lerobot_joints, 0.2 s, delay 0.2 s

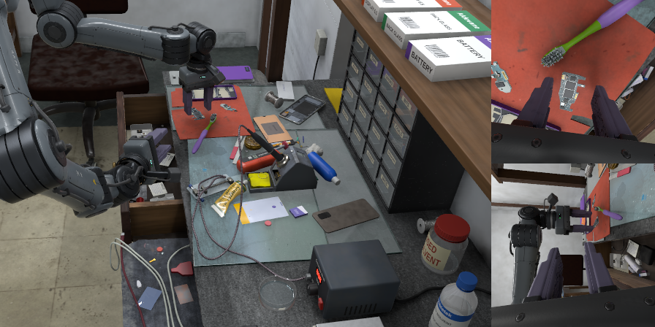R joints 26 56 -98 101 31 23 -65, 343 -100 135, 48 87 -12, 17 -23 -96, 30. L joints 9 -3 -15 80 48 -90 76, 464 192 35, 0 0 -100, -95 -32 0, 51. Torso joints 520. Base. Camera 273 -1177 902, 19 77 -61, 98 -19 7
{"right_j1.pos": 25.8, "right_j2.pos": 55.8, "right_j3.pos": -97.5, "right_j4.pos": 101.1, "right_j5.pos": 31.2, "right_j6.pos": 23.2, "right_j7.pos": -64.9, "right_grip.pos": 32, "left_j1.pos": 9.4, "left_j2.pos": -2.6, "left_j3.pos": -14.7, "left_j4.pos": 80.4, "left_j5.pos": 48.1, "left_j6.pos": -90.1, "left_j7.pos": 75.7, "left_grip.pos": 54, "t1.pos": 519.8, "forward.pos": 0.0, "left.pos": 0.0, "turn_left.pos": 0.0}

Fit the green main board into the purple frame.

{"right_j1.pos": 25.8, "right_j2.pos": 55.8, "right_j3.pos": -97.5, "right_j4.pos": 101.1, "right_j5.pos": 31.2, "right_j6.pos": 23.2, "right_j7.pos": -64.9, "right_grip.pos": 32, "left_j1.pos": 9.4, "left_j2.pos": -5.5, "left_j3.pos": -10.7, "left_j4.pos": 76.5, "left_j5.pos": 45.8, "left_j6.pos": -85.2, "left_j7.pos": 74.5, "left_grip.pos": 46, "t1.pos": 519.9, "forward.pos": 0.0, "left.pos": 0.1, "turn_left.pos": 0.0}
